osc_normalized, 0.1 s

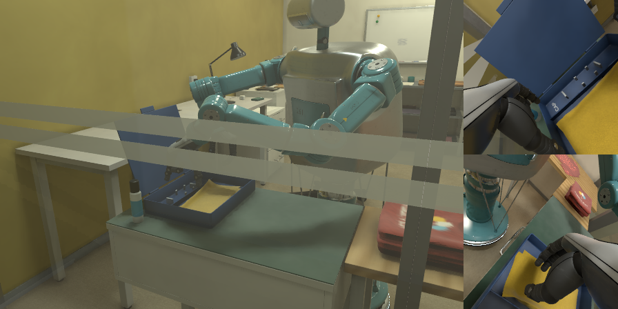R 487 -34 109, 16 -19 -97, -48 84 -25, 36, tips 15 21 124, 21 71 125, 4 72 125. L 660 88 112, 5 2 -100, -58 82 -1, 60, tips 15 3 125, 15 -99 126, 6 -43 75. Base. Camera 975 968 471, -45 -84 -30, -88 47 -2

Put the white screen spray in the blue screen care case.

[-0.018, -0.066, 0.006, 0.000, 0.000, 0.000, 0.26, 0.000, 0.000, 0.000, 0.000, 0.000, 0.000, 0.000, 0.000, 0.000, 0.021, -0.013, 0.003, 0.032, -0.086, -0.037, 0.04, 0.000, -0.013, -0.001, 0.000, 0.025, -0.001, 0.000, 0.000, 0.000, 0.000, 0.000, 0.000]
